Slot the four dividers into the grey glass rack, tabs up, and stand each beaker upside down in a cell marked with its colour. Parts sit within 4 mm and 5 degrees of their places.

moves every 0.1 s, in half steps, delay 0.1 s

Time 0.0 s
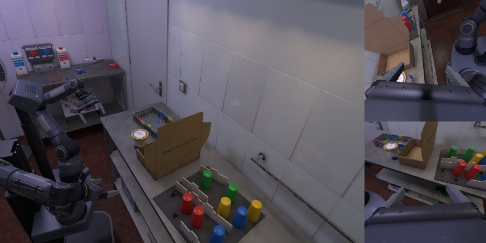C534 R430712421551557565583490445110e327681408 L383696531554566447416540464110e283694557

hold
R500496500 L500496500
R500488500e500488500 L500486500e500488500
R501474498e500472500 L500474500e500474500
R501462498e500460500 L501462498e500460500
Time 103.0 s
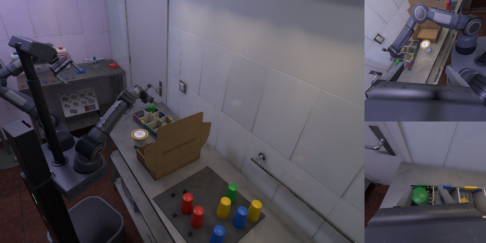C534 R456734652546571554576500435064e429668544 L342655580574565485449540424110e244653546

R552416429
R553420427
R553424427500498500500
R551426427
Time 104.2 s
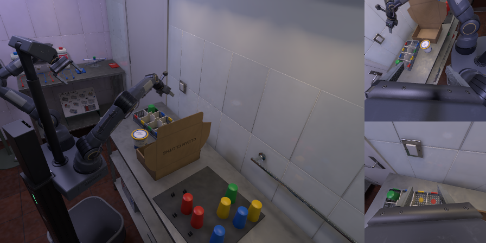C534 R490686604545568557578500438064e438645496 L343655579574566485449540424110e245653546

R553444404502512499500
R551448404502518499500
R549452401501524498500
R551454396501528498500
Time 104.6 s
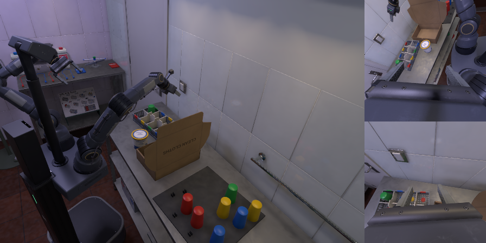C534 R501675585550567555574500432064e435642484 L343655579574566485449540424110e245653546

R549458395501530498500
R548464393500530500500
R546468390501532498500
R546472384501536498500
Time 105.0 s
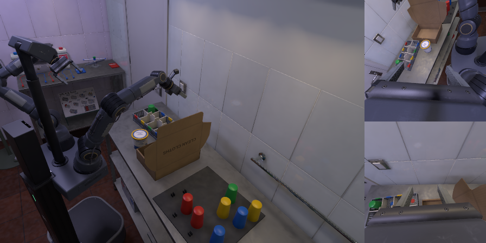C534 R511667564561567544558500419064e428638477 L343655579574566485449540424110e245653546

R544476383501536498500
R542482383501538498500
R540488382500538500500
R537494379500540500500
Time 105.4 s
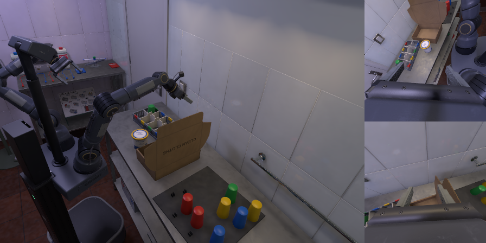C534 R521662540570565527536500407064e422635472 L343655579574566485449540424110e245653546

R532500380501540498500
R531506378499540498500
R529512377498540499500
R527518379500540500500
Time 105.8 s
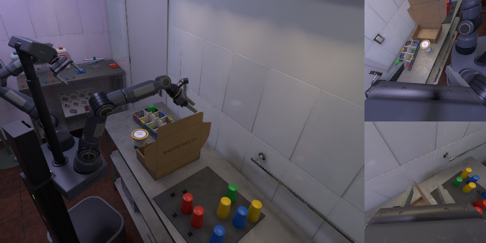C534 R528662515576565506508500400064e419634470 L343655579574566485449540424110e245653546

R522526382500538500500
R518532381500540500500
R515536384500538500500
R512542387500536500500
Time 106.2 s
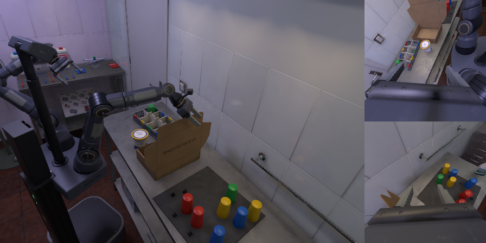C534 R533666493575565488484500401064e418634469 L343655579574566485449540424110e245653546

R510550387499536502500
R507554390499534502500
R505560391500532500500
R500562399500530500500
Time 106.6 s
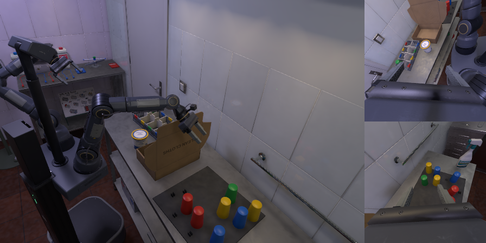C534 R536677467568566467456500410064e420635468 L343655579574566485449540424110e245653546

R498568400499528502500
R497572404500522500500
R495576412500516500500
R494578415
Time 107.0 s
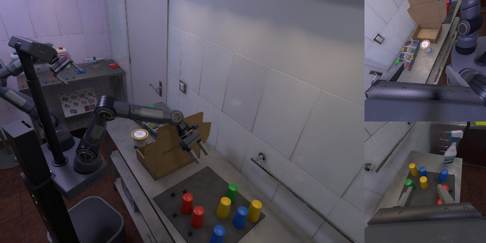C534 R536691446560566455439500420064e425637468 L343655579574566485449540424110e245653546

R495584418
R494586424500502500500
R492592430
R491596433
